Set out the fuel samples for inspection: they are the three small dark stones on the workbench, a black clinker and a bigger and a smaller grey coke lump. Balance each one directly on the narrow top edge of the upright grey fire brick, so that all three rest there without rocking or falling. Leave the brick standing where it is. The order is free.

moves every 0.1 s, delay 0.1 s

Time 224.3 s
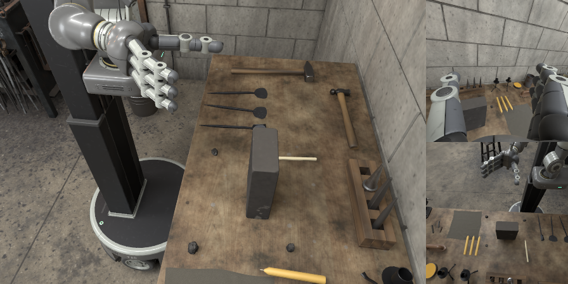C547 R489587382590507457457492410152t500408676i530590678m500590678r470590678e423525492

hold
Ri500503499r500503499
Ri500513494r500513494
Ri500520490r500520490
Ri500527483r500527483
Ri500521485r500521485
Ri500514489r500514489
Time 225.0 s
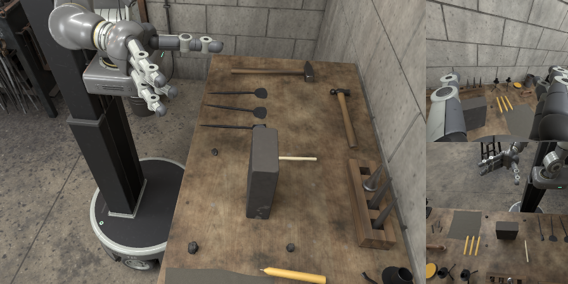C547 R489587382590507457457492410152t500407676i530618663m500590678r470618663e423525492

Ri500507494r500507494
hold
Rt500501500m500499500
R499506498501501502500t500509500m500491500
R499515495502502504500t500512500m500488500
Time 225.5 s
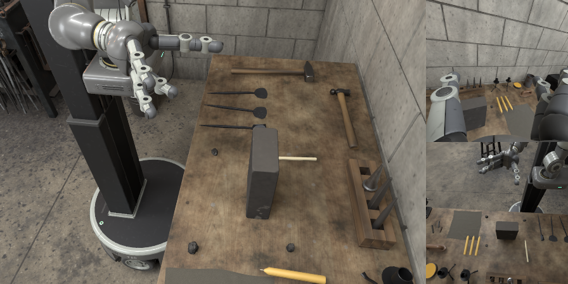C547 R489589381589509456456492410147t500413677i530625657m500584679r470625657e423525492

R498526492503503507500t500511499m500489499
R498535490504504510500t500509499m500490499
R497541488505505511500t500507500m500489500
R497546486506506511500t500507500m500488500
R497550485506507512500t500507500m500488500
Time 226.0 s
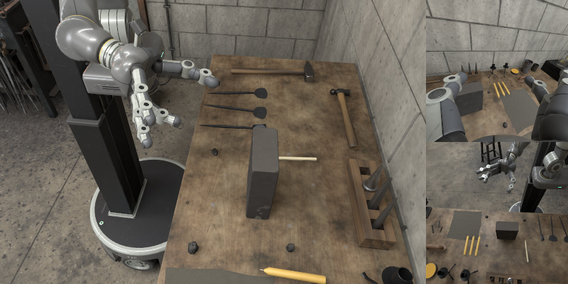C547 R488608375583527451451491413119t500425676i530625657m500568678r470625657e424525483

R496550485506508512500t500507500m500488500
R496550485506508511500t500508500m500488500
R497550485506508510500t500508499m500488500
R497550485507508510500t500509500m500488497
R497550485507507510500t500509500m500488491
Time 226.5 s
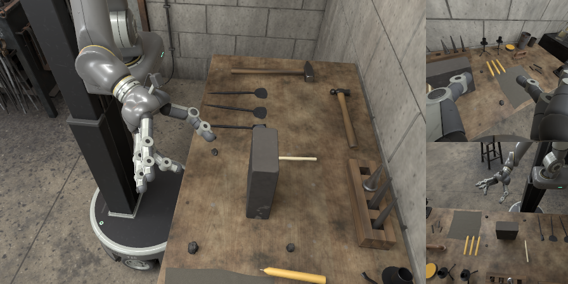C547 R485637366568548445441491420089t500436676i530625657m500549677r470625657e426526465

R497550485506507510500t500510500m500487485
R497551484507508510500t500510500m500494491e509512461
R497550484507508510500t500510500m500496493e511515462
R496550485507508510500t500510495m500498495e516517463
R498549486507508509500t500512490e522519464
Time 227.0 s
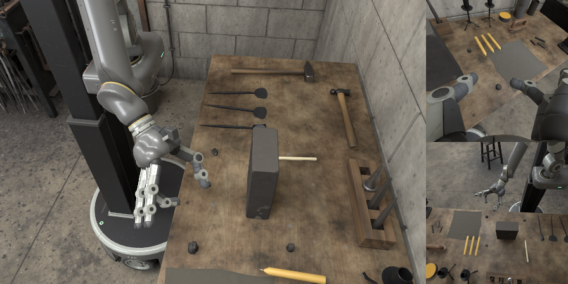C547 R483669357548568445432489427059t500452674i530625657m500535661r470625657e432534443

R498549487506508508500t500512485e525522466
R498544489505506507500t500511490i500499501m500496499r500499501
R498537492504505505500t500512498i500495505m500486495r500495505
R499528495502503503500t500499499i500501500m500501500r500501500
R500520498501502502500t500499497i500501499m500503501r500501499
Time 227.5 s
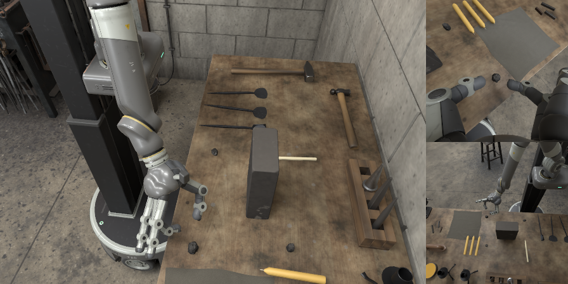C547 R482690352537576447427489433040t500466662i530624658m500529659r470624658e444546427

R499511500t500497495m500508502
Ri500502498r500502498
Rt500498499
hold
R501500499t500499500i500502498m500499500r500502498
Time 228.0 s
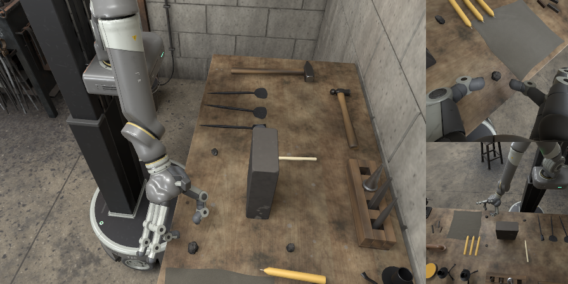C547 R482692353536577447427488433047t500464658i530623659m500535660r470623659e446547426

R502504496t500501501m500498500
R503509491t500503500i500499501m500495499r500499501
R504516488t500501500i500502498m500499500r500502498
R505522489t500502499i500501499m500496499r500501499e506519480
R504524492t500500499i500504497m500501501r500504497
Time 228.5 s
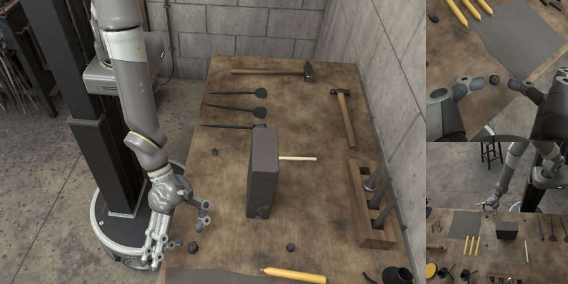C547 R484698348536577447427488433043t500465658i530621660m500531659r470621660e449553420

R502521495t500503500m500500501
R502516498t500506500i500503497m500496501r500503497
R501512500
R500507500t500505500m500495500
Rm500495500
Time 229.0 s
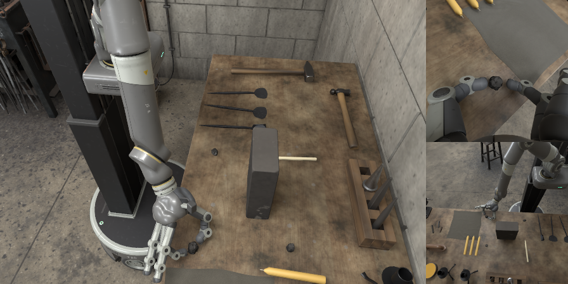C547 R485707346536577447427488433033t500471658i530624657m500527660r470624657e452560414

Rt500503500m500495500
Rt500503500m500495500
Rt500503500m500495500
Rt500499499m500499499
Rt500501499i500497503m500496498r500497503
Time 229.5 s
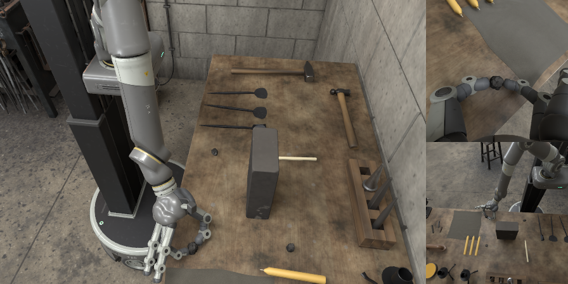C547 R484707346536577447427488433026t500473658i530624657m500522661r470624657e452560414

Rt500503498i500493506m500494496r500493506
Ri500493506m500494497r500493506
Rt500505498i500492506m500493497r500492506
Rt500503499i500492506m500495498r500492506
R500495501t500502500i500492506m500496499r500492506
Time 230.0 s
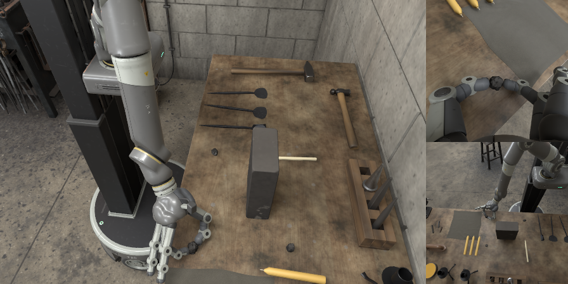C547 R485707346536577447427488433025t500474657i530615665m500522660r470615665e452560414

R500489501i500493505r500493505
R502480502i500497502r500497502
R503472504500499500500e488479517
R508464509500498500500e485474523
R513459514500497500500e489471531
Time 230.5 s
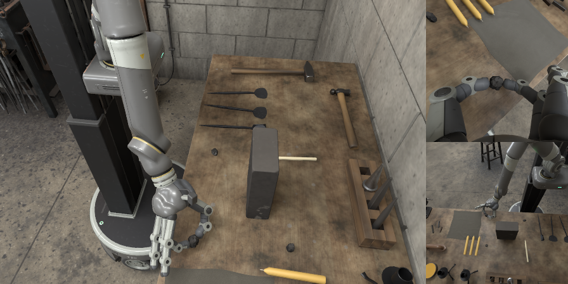C547 R486694349537576447428488432025t500473658i530609669m500522660r470609669e448551423

R517458519500496500500i500499500m500495498r500499500e495470537
R521458523500496500500t500503499i500498501m500494497r500498501
R521457523500496500500i500495503r500495503
R521457524501495500500t500504499i500493504m500493497r500493504
R521459523501495500500i500493504m500492496r500493504e475480531
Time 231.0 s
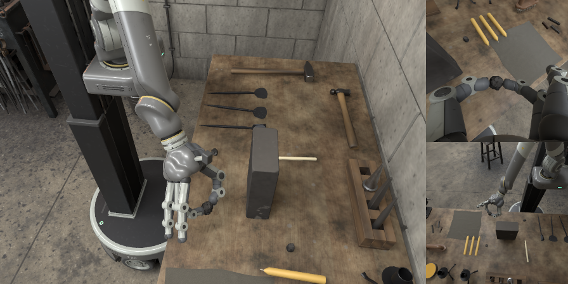C547 R497670361541576450433488427025t500473658i530604672m500522660r470604672e443535444

R520461521500495500500t500504498i500494503r500494503e474484527
R519466519500495500500t500505498i500495502m500491496r500495502
R516475514i500496502r500496502
R513482510501498500500i500496502r500496502
R513485510501497499500t500503499m500492496
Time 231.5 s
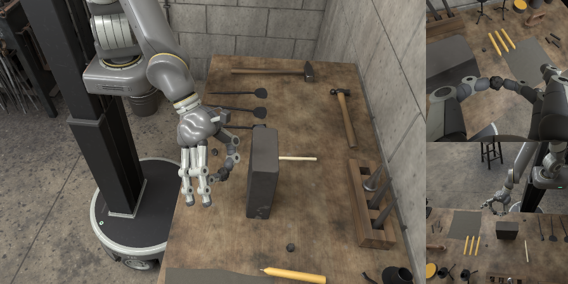C547 R507652371544577453438488422024t500474657i530596676m500522660r470596676e432529455

R511484509500497499500
R515481513500497500500t500503500i500500499m500493497r500500499
R522478516500497500500t500502500i500503498m500495497r500503498
R526477518500497500500i500507497r500507497
R532481522501496500500i500508496r500508496
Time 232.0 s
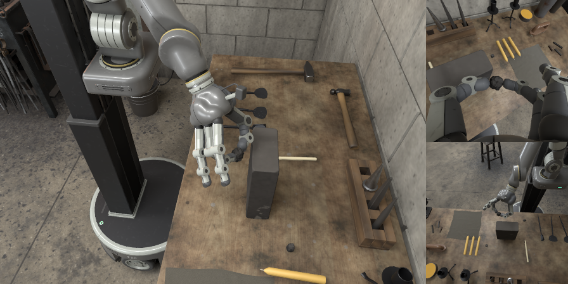C547 R516642378546577455442488420025t500474658i530598675m500522660r470598675e426528460

R537487524501496499500i500507496m500495498r500507496
R533499521500497499500i500505497r500505497e513501498
R526509516500497500500i500504498r500504498e514503493
R515514510e512503491
R506514504e510502494
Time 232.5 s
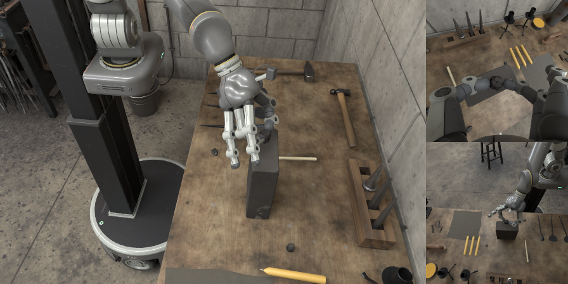C547 R532642388548577458446488416025t500474658i530606670m500522661r470607670e432529458

R501509502e507501498
Re503500500
R500500500
hold
hold
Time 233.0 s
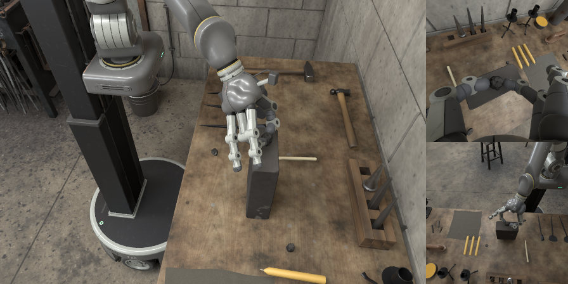C547 R532645388549577458446489416025t500474658i530607670m500522661r470607670e434529457

R500505500
R500510500
R500510500
R500508500
R499505500
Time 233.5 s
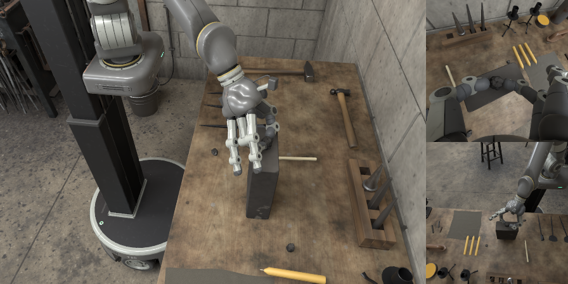C547 R532649388549577458446489416025t500474658i530607670m500522661r470607670e437529457

R500503501
R500502500
hold
hold
Rt500501500m500496498
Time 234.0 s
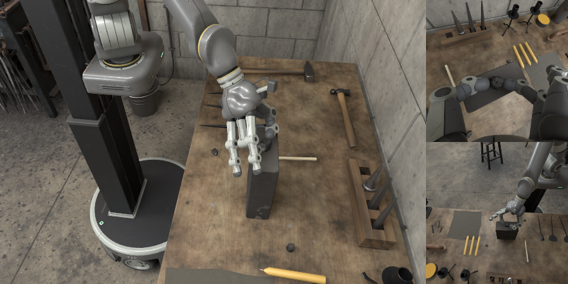C547 R532650388549577458446488416025t500474658i530607670m500522660r470607670e438529457

Rm500498499
Rt500499500m500501500
Rt500498500m500502500
Rt500498500m500502500
Rt500498500m500502500
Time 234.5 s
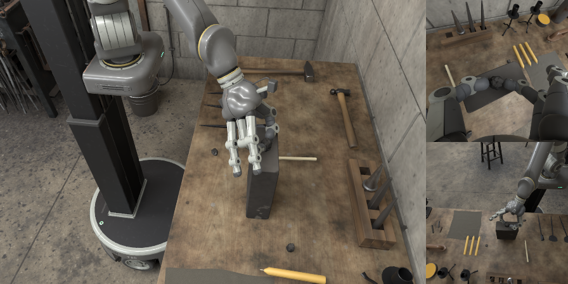C547 R532650388549577458446488416028t500472658i530607670m500524660r470607670e438529457

Rt500496500m500504500
R500498500t500495500i500509494m500507500r500509494
Ri500513491r500513491
R500498500i500513490r500513490
Rt500499500i500509493r500509493
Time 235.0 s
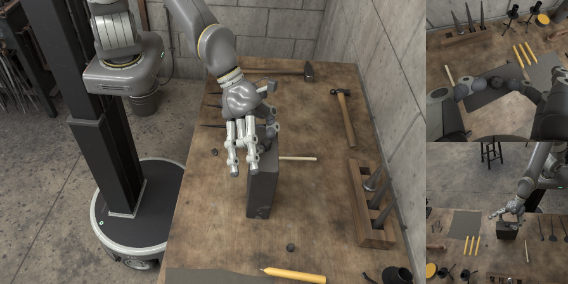C547 R532649388549577458446488416040t500467658i530618662m500531661r470618662e438529457

Ri500506495r500506495
hold
R500499500
R500493500i500501499r500501499
R499485501
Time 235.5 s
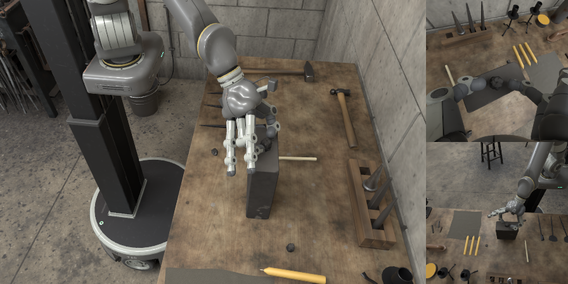C547 R532648388549577458446488416041t500467658i530624657m500531661r470624657e436529457

R495479508500503500500
R491479517500506500500t500501500m500499499
R486490529500509501500t500503499i500498502m500496498r500498502
R483502537500511501500t500501500i500501500m500499500r500501500
R483510534500512501500t500502499i500499501m500497499r500499501
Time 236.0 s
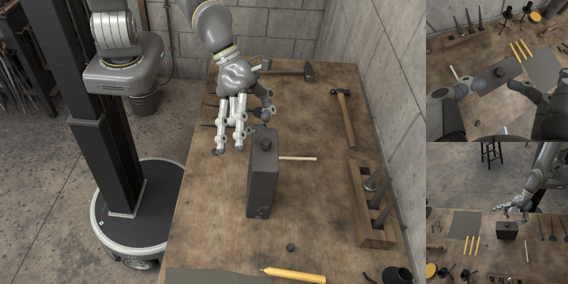C547 R525642402541577451434488426037t500468657i530625657m500529660r470625657e432525474

R484516527500511501500t500504499i500496504m500495498r500496504
R487520523500509501500t500501500i500500499m500499500r500500499
R488523523501510501500t500500501i500503497m500502501r500503497
R487528524501511501500
R487533524500512501500
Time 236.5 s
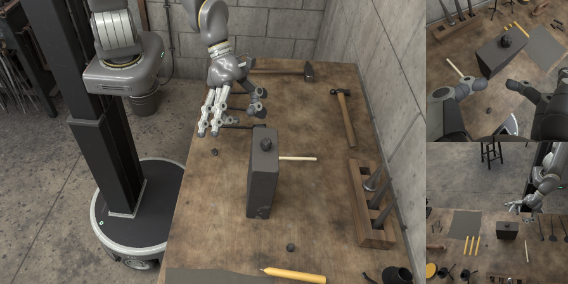C547 R517655415529578444421487441035t500470658i530625657m500528660r470625657e434525475

R486538524500514502500
R484542526501515502500
R484544527501515502500e542522455
R483545527501516502500e549528459
R482544524501515501500e551530470
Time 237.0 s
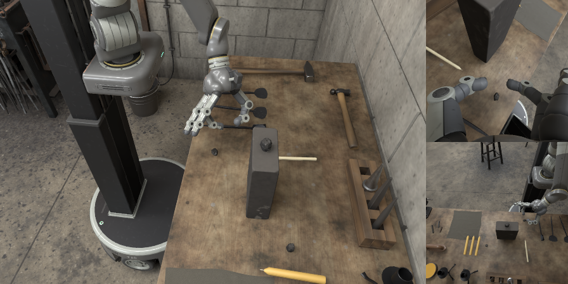C547 R508676428512579440408485463036t500470658i530625657m500529660r470625657e455535452

R480542521500513501500e548530480
R480537517500510500500e541529486
R484532512501507500500e533526489
R490525507501504500500e525521491
R496518503
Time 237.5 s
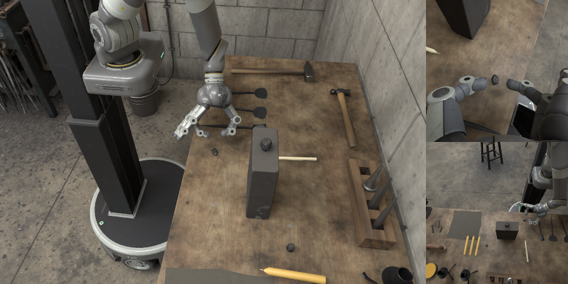C547 R499695436501579439404485478036t500470658i530625657m500529660r470625657e476550444

R499510501
hold
hold
R499507495501504498500t500499500m500501500
R499515491501507497500
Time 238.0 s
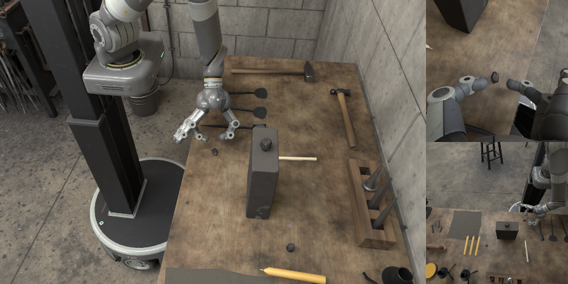C547 R499700435500580440402487483036t500469658i530625657m500529660r470625657e479554442

R500519491500506498500
R500519494500503498500t500505500m500496500e513519489
R500515498500502499500e509516490
R500510499m500496500e507511495
R500505499t500503500m500496500
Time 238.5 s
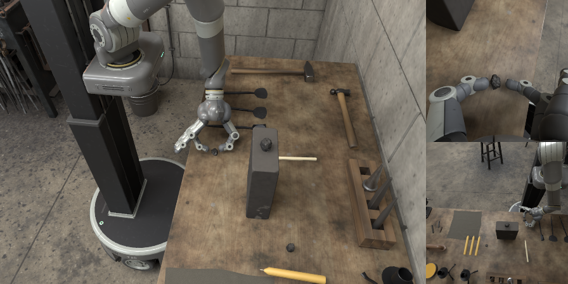C547 R499708433498580440401489488029t500473658i530625657m500526660r470625657e485562438

Rt500502500m500496500
Rt500502500m500496500
Rt500503500m500496500
Rt500503500m500496500
Rt500504500m500496500
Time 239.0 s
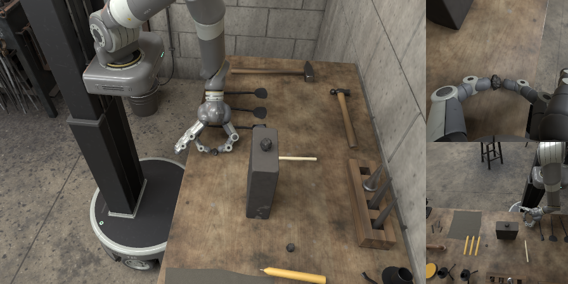C547 R499708433499580440401489488020t500476658i530625657m500520660r470625657e485563438

Rm500496500
Rt500504500m500496500
Rt500500499i500499501m500498499r500499501
Rt500502498i500495504m500496497r500495505
R500501500t500503497i500493506m500493496r500493506
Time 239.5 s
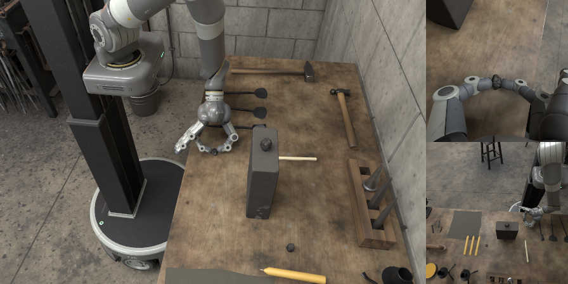C547 R499708433499580440401489487016t500478658i530623658m500517659r470624658e485563438

Rt500502498i500492506m500496498r500493506
R500499500t500501499i500492506m500499500r500492506
R500493500i500492506r500492506
R501485500i500493505
R501476499500499500500t500503499i500493505m500497499r500495503
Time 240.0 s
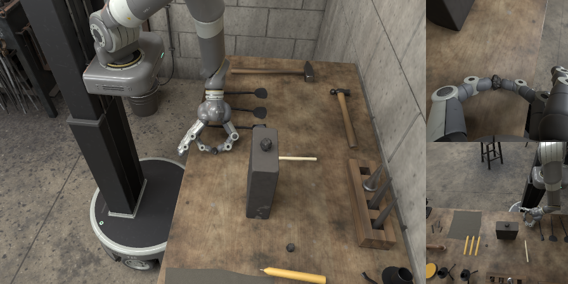C547 R499704433499580440401489487016t500477658i530610668m500517659r470611668e483559439

R503470497r500498501e473471509
R508463493500498500500i500498501r500498501e465467511
R512457488500496500500i500498501m500496499r500497502e459464515
R516453485500495500500t500503499i500497502r500495503e456465519
R518453483500494500500t500504498i500494503m500495498r500494504e456469523
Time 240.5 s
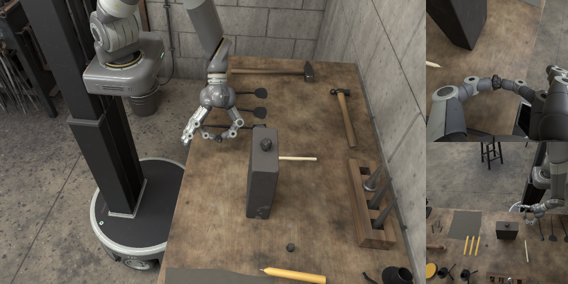C547 R505681427503580440403489480016t500478658i530605671m500517659r470606671e463541447

R519453482499493500500i500494503m500494498r500494504e458473526
R519453482499493500500t500505497i500494503m500494497r500494503
R519452482500494500500i500494503m500493497r500497501
R519453482500494500500t500506497r500498501
R521455480499493500500i500496502r500496502
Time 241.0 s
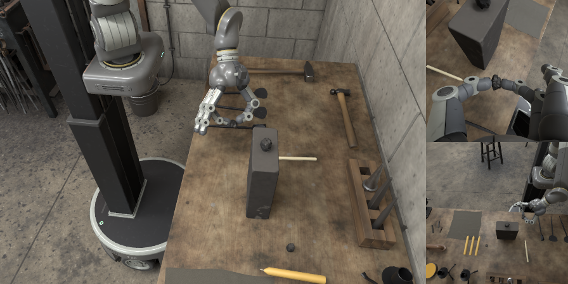C547 R516655417511579440406489468016t500478658i530596676m500517659r470600674e442529464

R523458477499493500500
R526465473500492500500
R528474471500492500500
R526491473499493500500e505506474
R521506478499495499500
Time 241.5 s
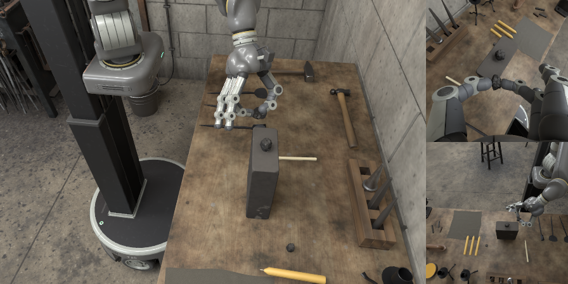C547 R529641404518579442411488457016t500478658i530595676m500517659r470596676e439528463

R513514486499497499500
R505514495
R501508501
Rt500505498m500494498r500499500
Rt500504498i500501499m500496499r500500499
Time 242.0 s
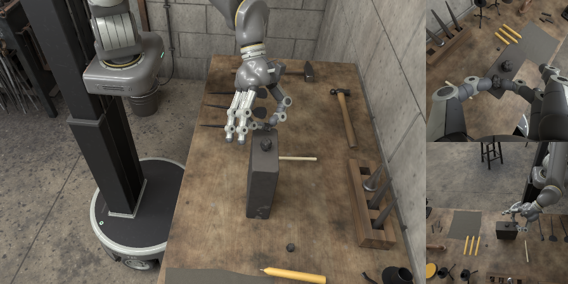C547 R533646400520579442412489455016t500478658i530595676m500517660r470595676e442531455

Rt500503498i500506497m500497499r500505497
R500501500i500508496r500508496
R500505500i500508496r500508496
R499510500i500506497r500506497
R499511500
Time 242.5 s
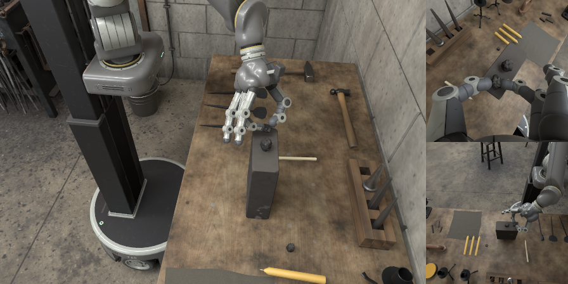C547 R533648400520579442412489455016t500478658i530604672m500517660r470604672e443532454

R500508500i500503498r500503498
R500505500
R499503500
R499502500
hold
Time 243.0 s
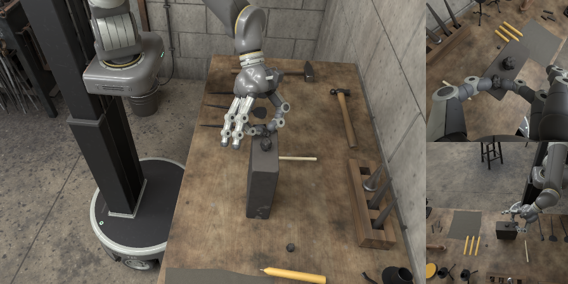C547 R533651400520579442412489455016t500478658i530606670m500517660r470607670e445532452

hold
Rt500501499m500498499
Rt500500501m500499500
Rt500498500m500501500
Rt500497500m500503500
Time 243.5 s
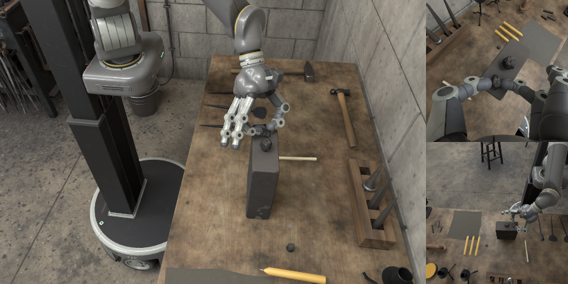C547 R532651400520579442412489455017t500478658i530607670m500518660r470607670e444532452

hold
R501500500
Rt500492501i500505497m500507500r500505497
R500499500t500491501i500511493r500511493
R500498500t500492501i500513491r500513491
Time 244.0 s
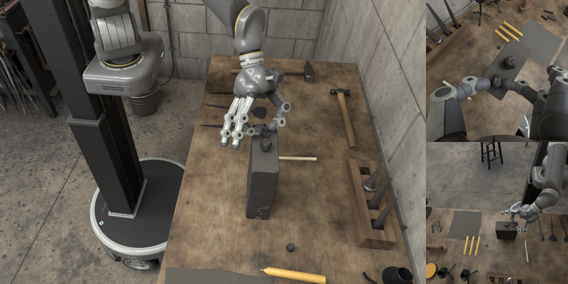C547 R533651400520579442412489454031t500470658i530614665m500525660r470614665e444532452

Ri500511492r500511492
Rt500501500i500507494r500507494
Rt500503500i500504496r500505496
Ri500502498
R500496500t500500499i500503497m500502500
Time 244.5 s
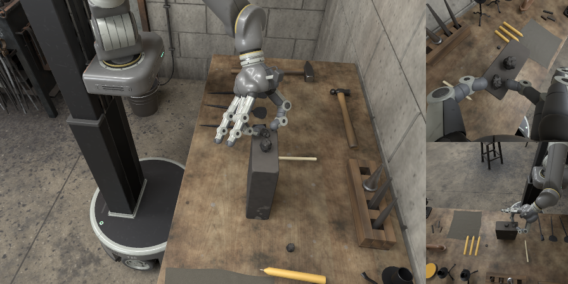C547 R533651400520579442412489455033t500470658i530620661m500526660r470625657e444532452

R500490500t500499500i500503497
R501482496501501500500t500498500i500505496m500503500
R502475489502502500500i500503497
R506477477503504501500
R509486462505507502500i500505496e504511472
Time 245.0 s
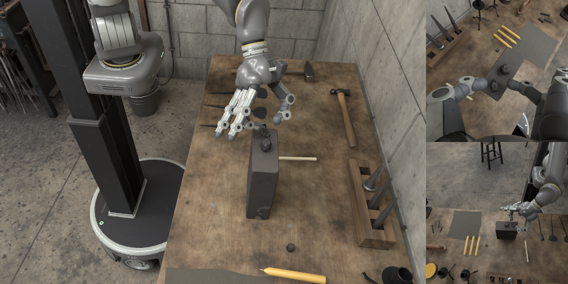C547 R534640393517581444410490459037t500469658i530619662m500530660r470625657e442531454

R512497452507508502500i500505496e510519457
R513507447508509502500e514525452
R512515450509509502500i500503497
R513522454510508501500
R513528455509508501500
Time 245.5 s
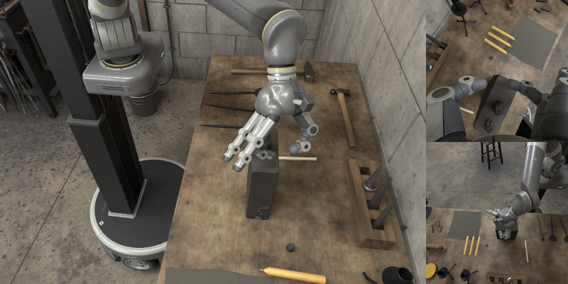C547 R540646369506590456405492471038t500468658i530624658m500530660r470625657e450546429

R512532458509508501500
R513536463510508500500
R513539467509509499500
R513543473508509499500
R513547481508509499500
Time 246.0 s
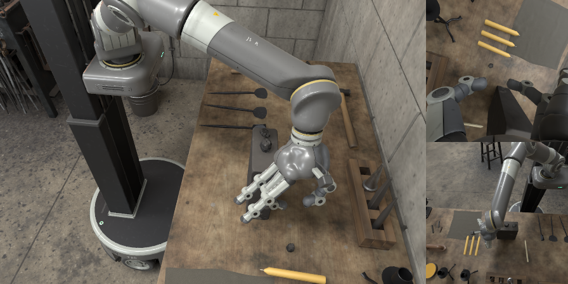C547 R548670348498597476401495488038t500468658i530624657m500530660r470625657e464572411

R510549490507510499500e517549482
R507549498505510499500e508544484
R503545503504509498500e502537485
R502538505503507498500e500527490
R501529504502504499500
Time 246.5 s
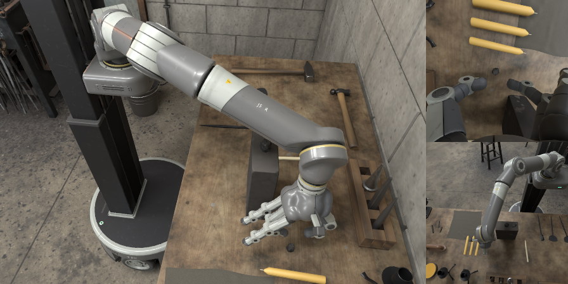C547 R550695348496599486400497504038t500468658i530624657m500530660r470625657e469596402

R501519503
R500512502
hold
hold
hold
